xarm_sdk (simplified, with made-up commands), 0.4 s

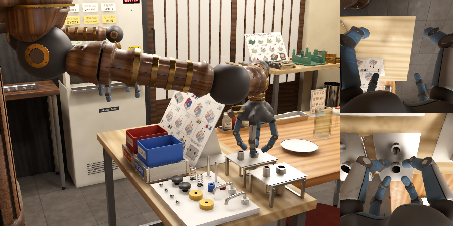R 802 -105 102, 0 0 -100, 70 71 0, 50, tips 0 -35 179, 35 0 179, 0 35 179, -35 0 179. L 498 571 194, 1 -1 -100, -70 71 -1, 176, tips 0 98 179, 97 0 179, 0 -98 179, -98 0 179. Base. Camera -26 -1191 639, 39 87 -29, 91 -42 -2
right.set_servo_cartesian([801.7, -104.7, 101.9, -179.8, 0.0, 135.4])
right.set_gripper_position(218)
right.move_thumb(0.0, -35.1, 178.8)
right.move_index(34.6, 0.0, 178.9)
right.move_middle(0.0, 34.6, 179.1)
right.move_ring(-34.8, 0.0, 178.7)
left.set_servo_cartesian([498.2, 570.6, 194.4, -179.2, -0.3, -135.6])
left.set_gripper_position(765)
left.move_thumb(0.0, 98.0, 179.0)
left.move_index(97.5, -0.2, 178.8)
left.move_middle(0.0, -97.5, 179.0)
left.move_ring(-97.9, 0.0, 178.7)
base.move(0.0, 0.0, 0.0)

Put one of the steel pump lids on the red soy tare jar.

right.set_servo_cartesian([800.9, -104.8, 82.3, -179.7, 0.0, 134.9])
right.set_gripper_position(216)
right.move_thumb(0.0, -35.6, 179.1)
right.move_index(35.3, 0.0, 179.2)
right.move_middle(0.0, 34.3, 179.2)
right.move_ring(-35.2, 0.0, 179.2)
left.set_servo_cartesian([498.1, 570.6, 194.3, -179.2, -0.3, -135.6])
left.set_gripper_position(766)
left.move_thumb(0.0, 98.3, 179.2)
left.move_index(97.5, -0.1, 178.8)
left.move_middle(0.8, -98.4, 179.4)
left.move_ring(-98.1, 0.7, 178.6)
